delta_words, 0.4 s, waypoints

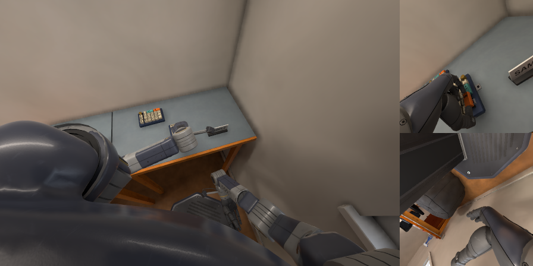R 167 781 -48, 34 -27 -90, 12 96 -24, 96, tips 15 -12 123, 21 106 124, 4 106 125, -13 107 122, -28 104 102. L -72 599 342, -2 100 6, 31 7 -95, 19, tips 17 -22 107, 17 -69 108, 7 -44 66, -10 -41 59, -21 -41 53. Base. Camera 1437, 0 86 52, 100 0 0

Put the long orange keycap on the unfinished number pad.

R right 0 L right 1 down 3 near 1 ccw 1 close 15t500498499i500503499m500500500r500500500l500500500 B500500500
